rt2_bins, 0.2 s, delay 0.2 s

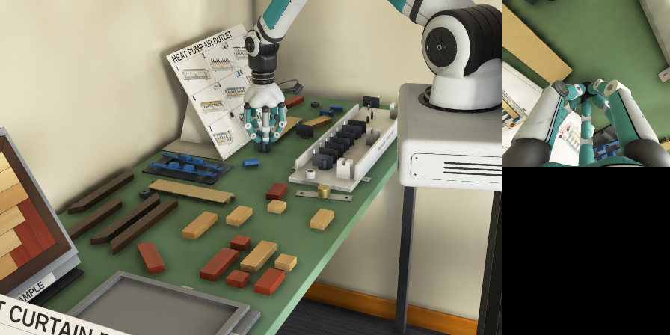R 500 -457 41, -1 0 -100, 37 93 -1, 19, tips 0 -16 147, 17 -6 147, 11 15 147, -11 15 147, -17 -5 147. Base. Camera 191 1220 688, 19 -90 -40, -98 -19 -3

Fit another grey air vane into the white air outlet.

0 128 128 128 128 128 128 250 128 132 126 122 130 124 124 123 124 132 123 124 134 130 124 128 128 128
